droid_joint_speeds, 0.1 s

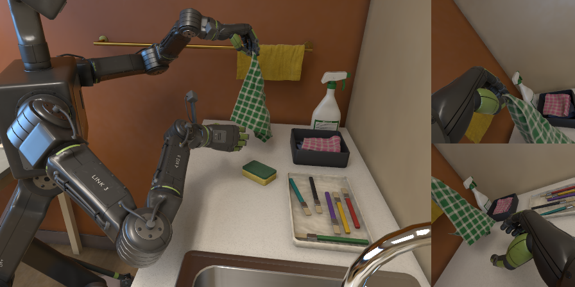R joints 46 47 -55 127 15 -57 128, 519 -70 1060, 42 81 -41, 89 -46 0, 57, tips 15 11 124, 21 83 125, 4 83 125, -13 83 121, -27 85 109. L joints 90 16 -58 91 23 -87 59, 634 40 1267, 58 -4 -81, -81 -6 -58, 0, tips 15 -44 123, 21 -56 125, 5 -46 123, -13 -48 121, -27 -49 109. Torso joints 441. Base. Camera 205 -915 1483, 27 85 -46, 95 -30 0

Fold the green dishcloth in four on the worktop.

[-0.15, -0.36, -0.02, 0.17, -0.59, -0.70, 0.28, 0.41, 0.000, 0.000, 0.000, 0.000, 0.000, 0.000, 0.000, 0.000, 0.000, 0.000, 0.000, 0.000, 0.000, 0.000, 0.000, 0.04, -0.10, -0.04, -0.07, -0.07, -0.12, 0.07, 1.00, 0.000, 0.000, 0.000, 0.000, 0.000, 0.000, 0.000, 0.000, 0.000, 0.000, 0.000, 0.000, 0.000, 0.000, 0.000, 0.000, 0.000, 0.000, 0.00]
